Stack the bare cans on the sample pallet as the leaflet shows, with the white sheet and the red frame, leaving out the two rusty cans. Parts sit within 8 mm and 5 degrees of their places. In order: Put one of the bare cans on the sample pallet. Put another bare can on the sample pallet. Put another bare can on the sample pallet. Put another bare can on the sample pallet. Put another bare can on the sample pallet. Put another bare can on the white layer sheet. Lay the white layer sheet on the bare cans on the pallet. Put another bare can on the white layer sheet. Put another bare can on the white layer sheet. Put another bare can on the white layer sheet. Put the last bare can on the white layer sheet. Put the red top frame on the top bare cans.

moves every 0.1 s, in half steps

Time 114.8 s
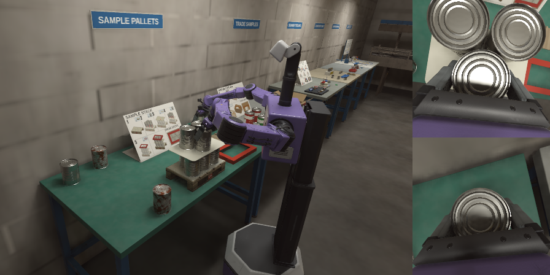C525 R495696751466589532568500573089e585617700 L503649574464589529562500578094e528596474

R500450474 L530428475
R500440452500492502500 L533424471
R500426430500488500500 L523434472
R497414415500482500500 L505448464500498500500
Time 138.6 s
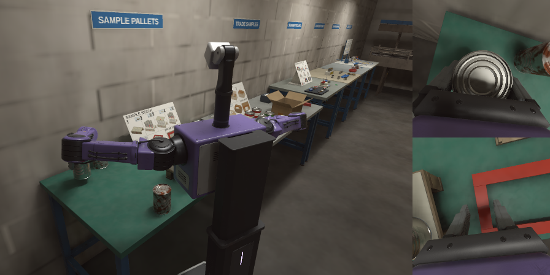C525 R539694628470591527566500575050e626620572 L349685549462589525555500583089e392614458

L632440504500530500500
L632440504500530500500e506498454
L634440506500532498500
L634442506500532498500
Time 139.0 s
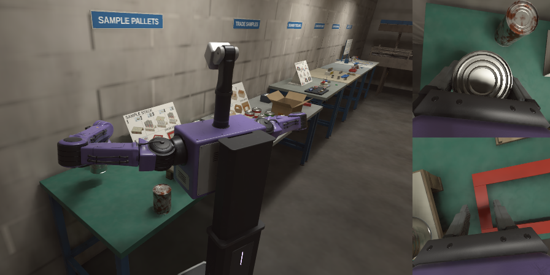C525 R540694628470591527566500575050e626620572 L369677549466589531568500573089e393613449

L634440504500534498500
L634440504500534500500
L634440504500534500500
L634440502500534500500
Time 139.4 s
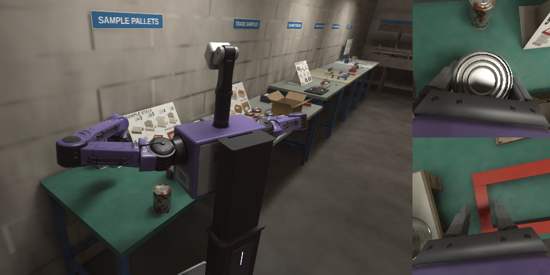C525 R540694628469591527566500575050e626620572 L392667550473589537581500558089e393611447

L634442502500536500500
L634442502500536500500
L636444502500536500500e498476528
L637444500500536500500
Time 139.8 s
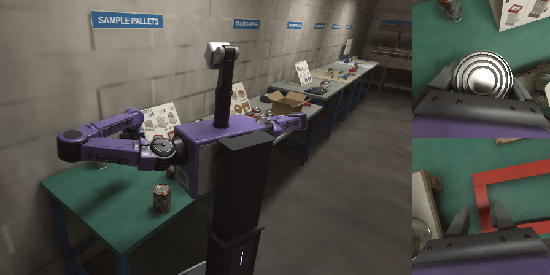C525 R540694628470591527566500575050e626620572 L418656550483589542593500537089e393607449

L639448498500536498500
L639450498502536500500
L641454498502534500500
L641458498502534500500e512452573
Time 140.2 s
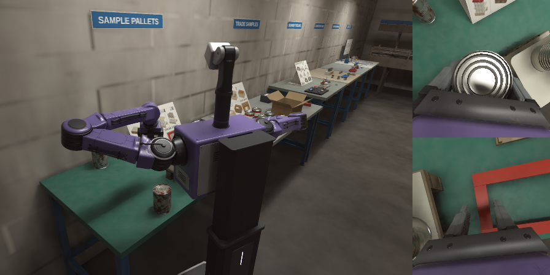C525 R540694628470591527566500575050e626620572 L442649550492589545599500517089e394600458

L643462499500534500500
L643468501500532498500
L642474503500532498500
L644480503500530498500
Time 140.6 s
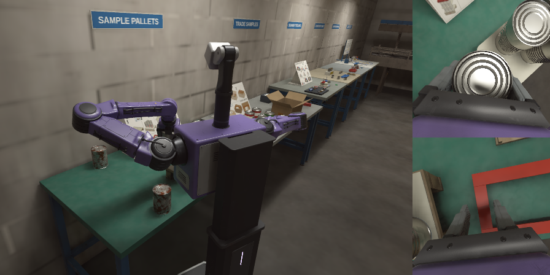C525 R540694628470591527566500575050e626620572 L466644550501589546600500498089e398590473

L636486504500528500500e551452603
L622492507500522500500
L600498509500514498500
L576502509500508498500
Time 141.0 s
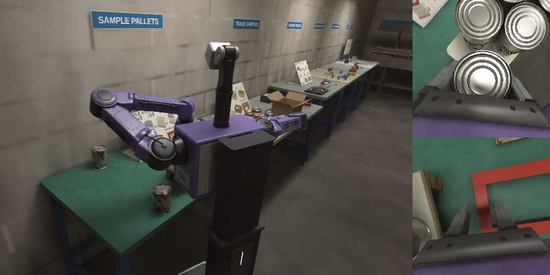C525 R540694628469591527566500575050e626620572 L486643552506589545599500486089e407582490

L548500506
L526498502
hold
hold
